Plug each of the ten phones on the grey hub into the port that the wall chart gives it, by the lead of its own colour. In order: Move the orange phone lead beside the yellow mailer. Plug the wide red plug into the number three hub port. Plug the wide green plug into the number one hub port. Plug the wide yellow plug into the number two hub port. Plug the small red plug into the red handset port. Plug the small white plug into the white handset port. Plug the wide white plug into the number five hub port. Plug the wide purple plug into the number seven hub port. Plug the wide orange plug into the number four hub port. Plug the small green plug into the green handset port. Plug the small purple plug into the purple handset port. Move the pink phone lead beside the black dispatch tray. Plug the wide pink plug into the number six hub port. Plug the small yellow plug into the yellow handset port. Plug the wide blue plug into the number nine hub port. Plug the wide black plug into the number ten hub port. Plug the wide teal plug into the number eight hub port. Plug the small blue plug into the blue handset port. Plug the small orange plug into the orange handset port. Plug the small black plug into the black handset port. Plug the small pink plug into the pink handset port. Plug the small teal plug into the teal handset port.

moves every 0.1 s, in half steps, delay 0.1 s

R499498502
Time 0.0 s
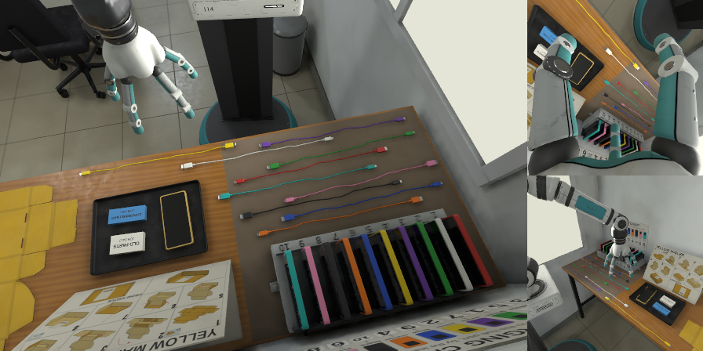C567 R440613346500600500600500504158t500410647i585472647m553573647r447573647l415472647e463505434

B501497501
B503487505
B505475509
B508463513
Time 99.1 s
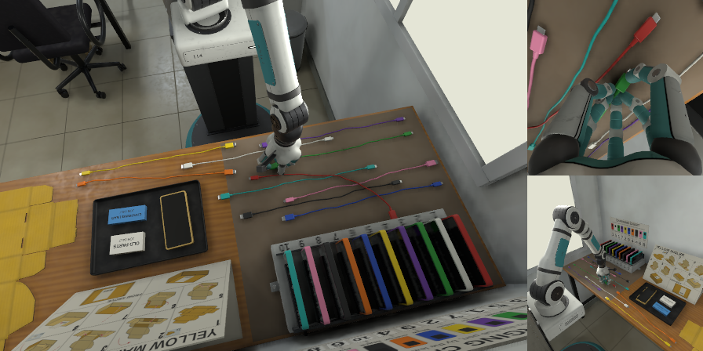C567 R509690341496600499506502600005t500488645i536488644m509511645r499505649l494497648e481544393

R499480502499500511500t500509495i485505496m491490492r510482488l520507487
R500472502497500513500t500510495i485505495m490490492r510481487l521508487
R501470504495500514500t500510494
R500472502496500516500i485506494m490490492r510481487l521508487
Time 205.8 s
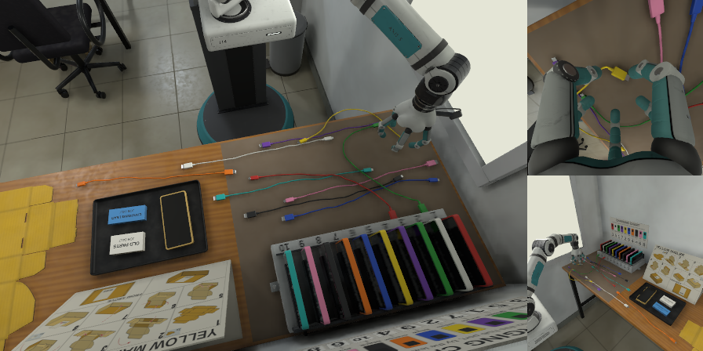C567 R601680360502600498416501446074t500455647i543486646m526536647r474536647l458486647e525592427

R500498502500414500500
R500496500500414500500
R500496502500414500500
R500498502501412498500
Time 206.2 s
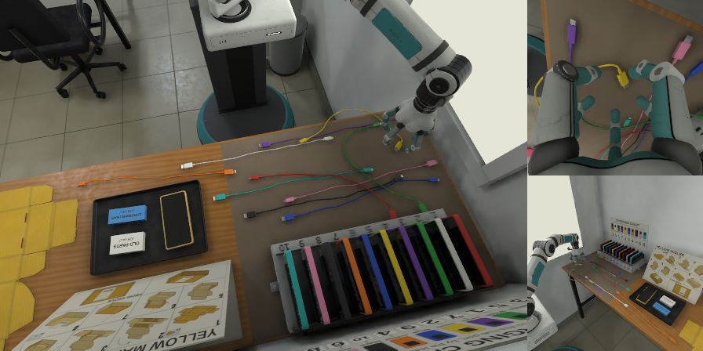C567 R602680360503600500473501404074t500455647i543486646m526536647r474537647l458486647e525593426

R500498502501412498500
R500498500500414498500
R500498502499414496500
R499496502499414496500
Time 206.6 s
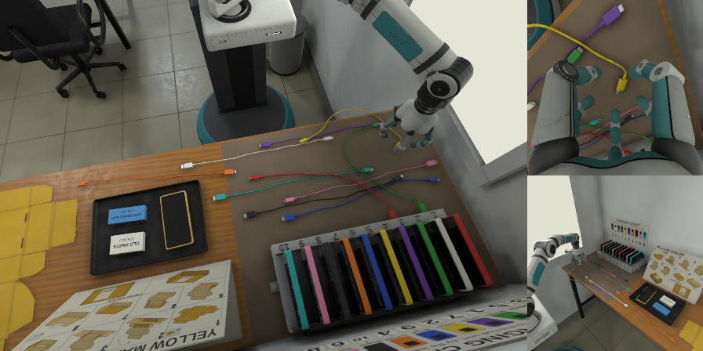C567 R602680360504600503538501408074t500455647i543486646m526536647r474537647l458486647e526595425

R499496502499414496500
R500498502499414494500
R500498502499414494500
R500498502499412494500
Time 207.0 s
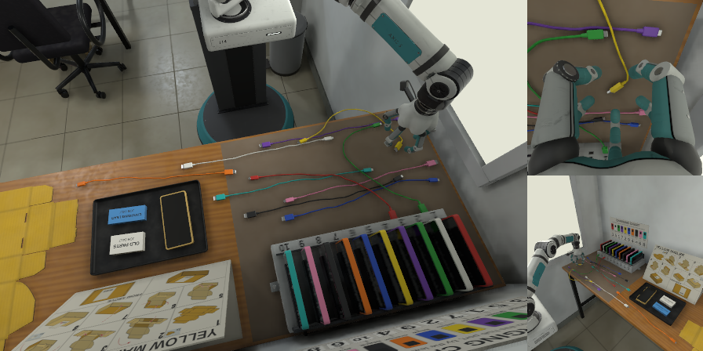C567 R603680360505600504582499443074t500455647i543486646m526536647r474537647l458486647e525595425

R500498502499412494500
R500498500499414494500
R500496500498414492500
R500496502498414492500
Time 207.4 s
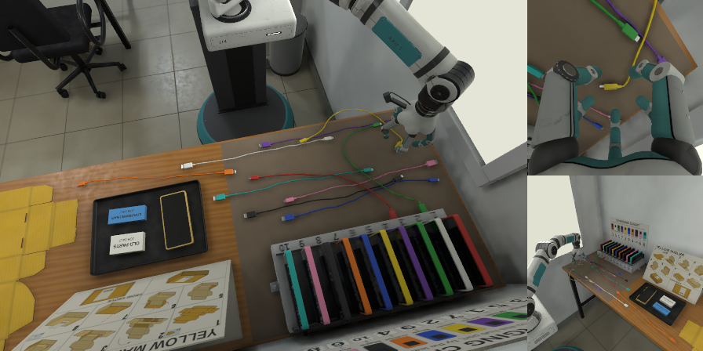C567 R603680360506600507599493514074t500455647i543486646m526536647r474537647l458486647e526598424

R500498502498418492500
R500498502496424493500
R499498502496434493500
R499496502498444492500
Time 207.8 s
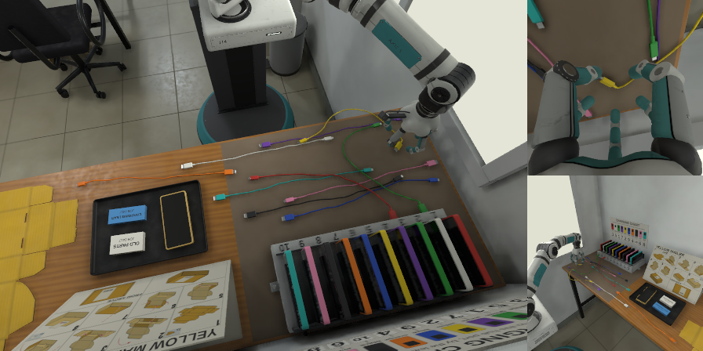C567 R604680360506599509575489565074t500455647i543486646m526536647r474537647l458486647e526598423

R498498500499458494500
R498498500499472496500
hold
R497496503500496500500
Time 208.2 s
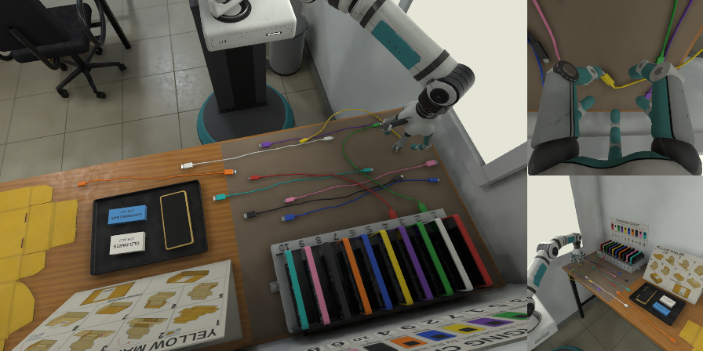C567 R604680360507599510558488580074t500455647i543486646m526536647r474537647l458486647e526599423

hold
hold
hold
R508510506500504500500
R515522511500508500500
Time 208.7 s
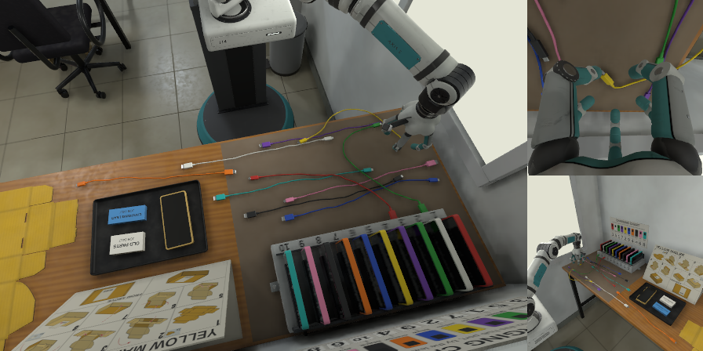C567 R604680360507599510558488581074t500455647i543486646m526536647r474537647l458486647e526600423

R515522511500506498500
R510516508500504498500
R504516507
R497520505500502500500
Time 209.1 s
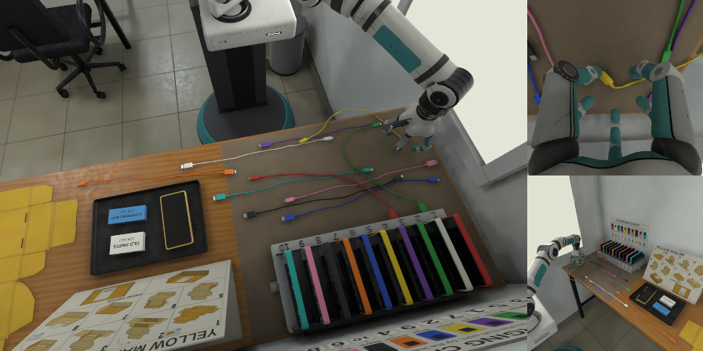C567 R607685362508599510561488578074t500455647i543486646m526536647r474537647l458486647e528602423

R495520503
R497516503
R497508503
hold
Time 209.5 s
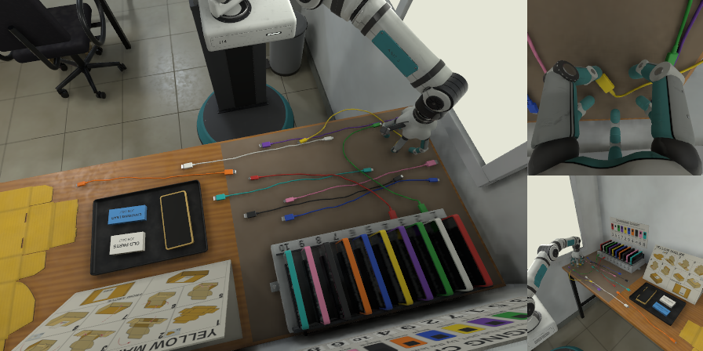C567 R607689362508599509562488578073t500456646i543486646m526536647r474537647l458486647e528603423

hold
R499504502500500500500t500500501i499500500m499499500r501498500l502500500
R499504504498502500500t500504501i496501500m497496500r503495500l505502500
Rt500507501i492502500m495493500r505492500l508503500
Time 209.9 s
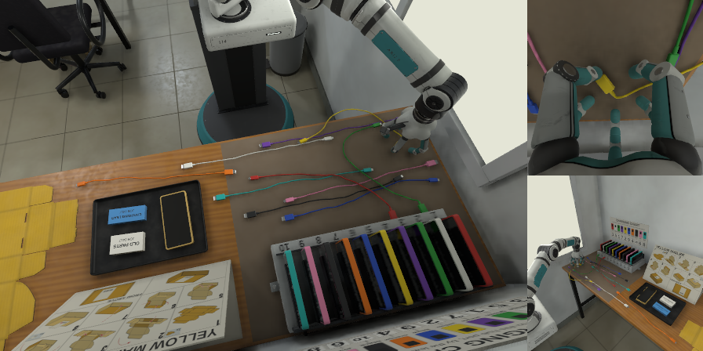C567 R607689362507599508562489578072t500457646i543486646m526536647r474536647l458486647e528603423

R499504504499502502500t500510500i490503500m494491500r506491500l510503500
Rt500512500i489504500m493491500r507490500l511503500
R499504504500502500500t500513500i489504500m493490500r507490500l512504500
R499504502498502500500t500512500i489504500m493490500r507490500l512504500
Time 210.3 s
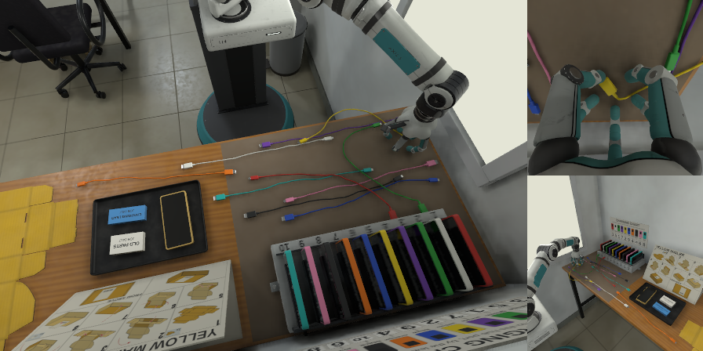C567 R607689362506600506563491577050t500467647i532489647m520527647r481526647l469490647e529603424

R499504504499502502500t500512500i488504500m493490500r507490500l512504500
R499504502499502502500t500512500i488504500m492489499r508490499l512504499
R499504502t500499500i488504500m492489499r503496499l506502500
R499504504498502500500t500497499i495502499m495493498r501500498l506502499
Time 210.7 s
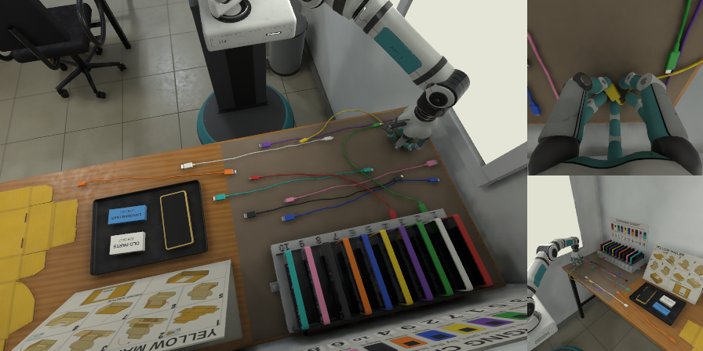C567 R607690362504600505565494576030t500478648i521493647m514519648r487518648l481494647e529603424

R499506504499502502500t500499499i497501499r502497498l502501499
R499504502499502502500t500509498i496501497m496494496r506492496l507502496
Rt500513497i492502496m493491494r508488495l511504494
R499504502498502500500t500514495i490503494m491488492r510486492l514504492
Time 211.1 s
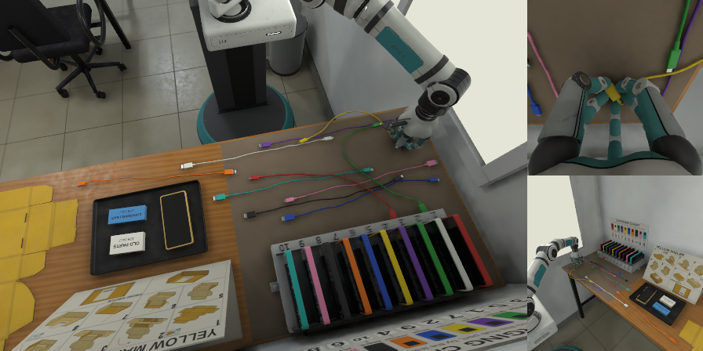C567 R608690362503600503566496575025t500477647i514496646m511515648r489517647l483495647e530603425

R499506502499502502500m491489492
R499506502499502502500
R499506502499502502500
R499508502498502500500
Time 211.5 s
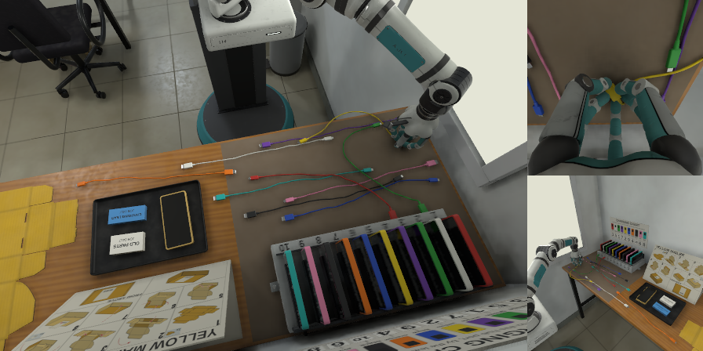C567 R608690362501600501567498574024t500478648i512496645m511514647r489517647l484495647e531604425

R499508502498502500500
hold
hold
hold
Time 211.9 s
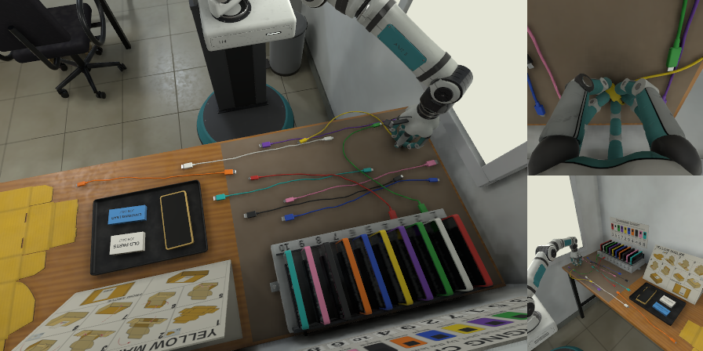C567 R608690362500600499568500573024t500478648i512496645m511514647r489517647l484495647e531604425

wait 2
R497506503t500516492i488504492m488486490r511483489l517505490
R497504503t500517491i487504491m488485489r512482488l518505489
hold
R497500503500500500500
R499490502495500505500
R499478504490500511500
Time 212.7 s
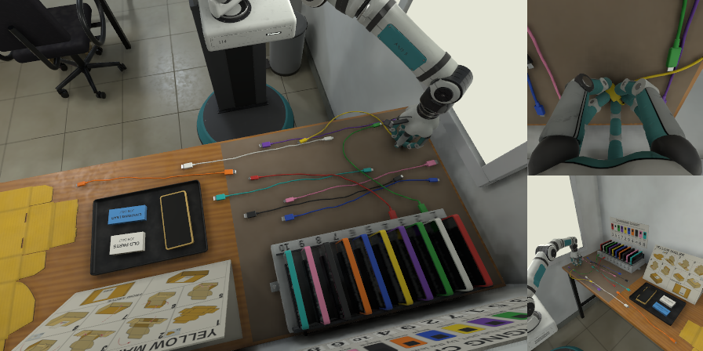C567 R608690362500600499568500573024t500478648i512497644m511513647r490516647l484495646e531604426

R499470504486500512500t500513494i492502496m491490493r509486493l513504493
R499468504486500512500r509486492
R499470502486500512500
R499472502486500512500
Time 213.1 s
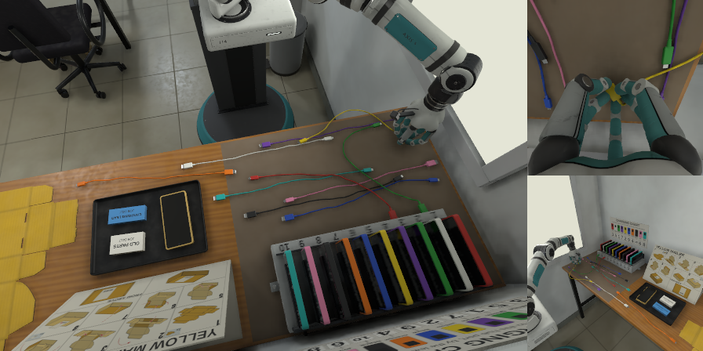C567 R608684362491599490568514572024t500477648i512496645m511513647r490516647l484495647e533603429

R499482504
R499492502497500503500
hold
hold
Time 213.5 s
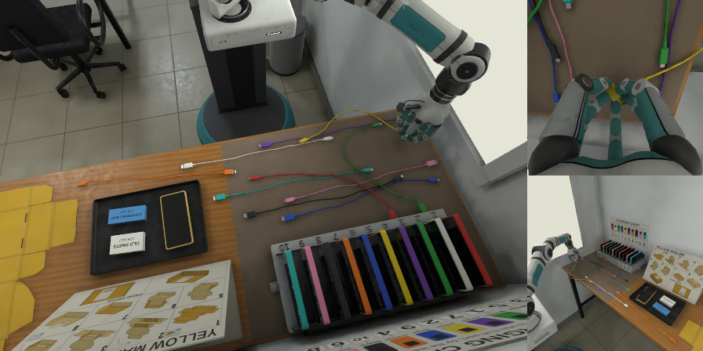C567 R608681362486598484567521572024t500477648i512496645m511513647r490516647l484495647e534603430

R497498503
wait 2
R496498501502498500500
R493500498503488497500
R490502494505478497500
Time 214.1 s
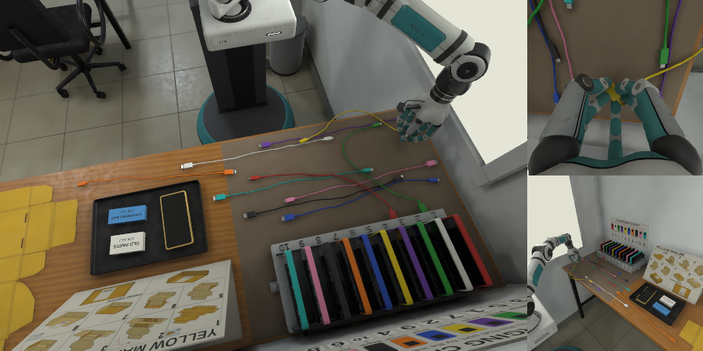C567 R608682362487598485565520573024t500477648i512496645m511513647r490516647l484495647e534603430

R490502492507470496500
R490502492509466496500
R489504490509466496500t500514493i491503494m490489492l514504492
R489504490511466495500t500514494i492503495m491490493l513504493
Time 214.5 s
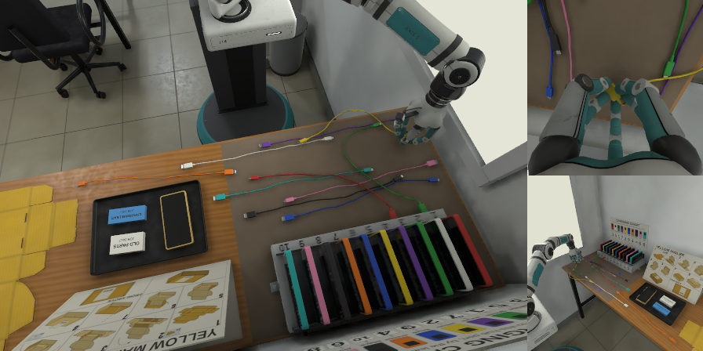C567 R607683361492599488550515585024t500477648i512496645m511513647r490516647l484495647e532601429

R489504490511466495500
R490504492509466496500t500514493i491503494m490489492l514504492
R492504494509466496500i492503495m491490493l513504493
R492506492509466496500
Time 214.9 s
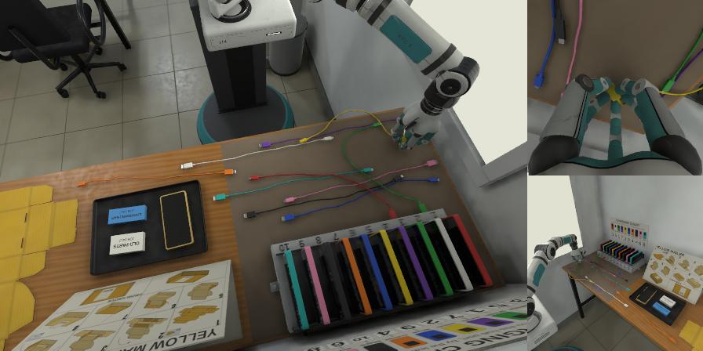C567 R605684358498600495523505597023t500478648i512496645m511513646r490516647l484495647e529601425

R492512492507472496500
R490518494505482497500
R493520498502490500500
R496516501
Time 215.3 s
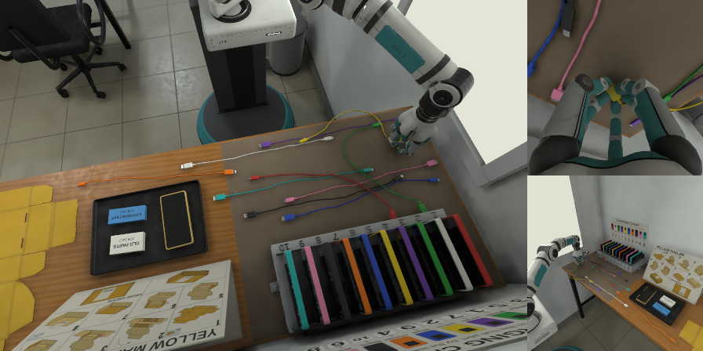C567 R604688357500600500506500600023t500478648i512496645m511513647r490516647l484495647e529604423

R499508502
hold
hold
Rt500510494i495501496m493493494r506489493l510503494
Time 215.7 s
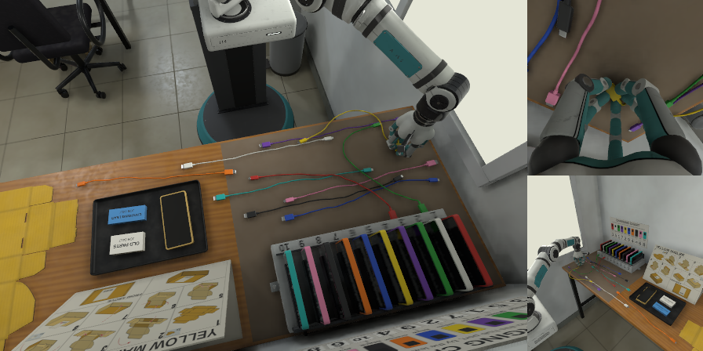C567 R604690357500600500505500600023t500478648i512496645m511513647r490516647l484495647e529605423

Rt500497497i509497500m501505498r498501497l495498498
Rt500483499i525492502m511518500r488515500l479493500
Rt500481499i529491502m514523500r484520500l474492500
Rt500480500i524492502m514520501r485520501l477492501
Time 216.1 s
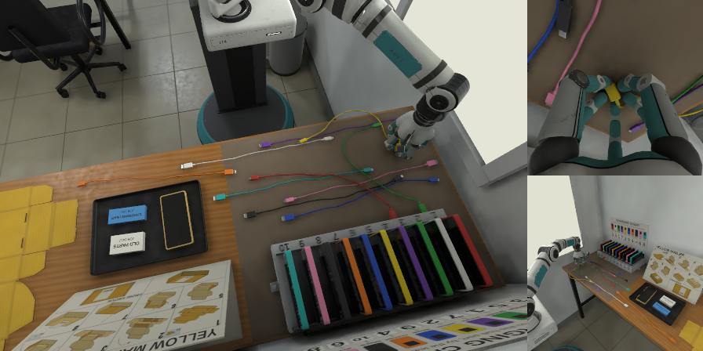C567 R604690356500600500505500600050t500465647i530490646m519525646r481526646l470490646e529605423

Rt500490500m508511501r492511500l487496500
Rt500496500r497504500l495498500
hold
hold
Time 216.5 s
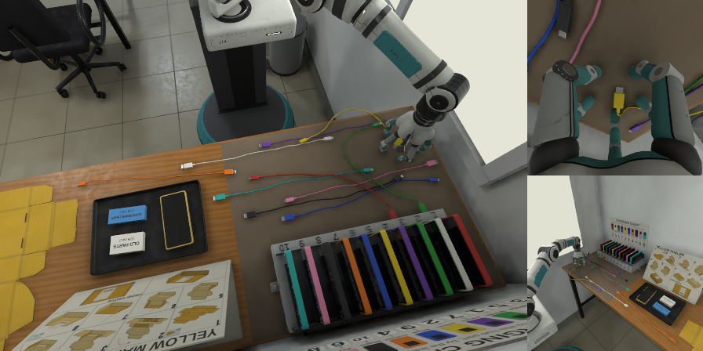C567 R604690357500600500505500600074t500455646i543486646m526536647r474536647l458486646e529605423

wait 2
R496494501
hold
R499494502
R499494502
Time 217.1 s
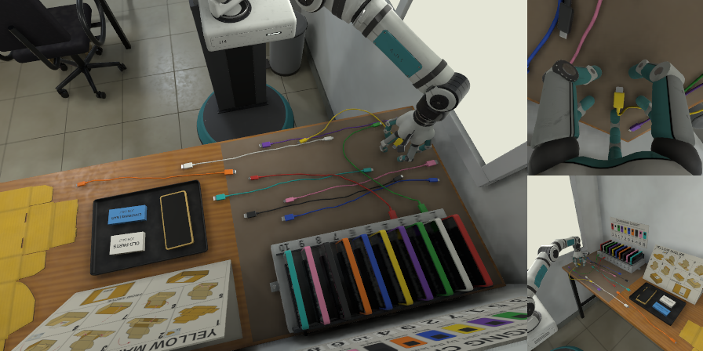C567 R604689356500600500505500600074t500455646i543486646m526536647r474536647l458486646e529605423

R499492502
R497490503502502500500
R497484505504506499500
R498480507506508499500
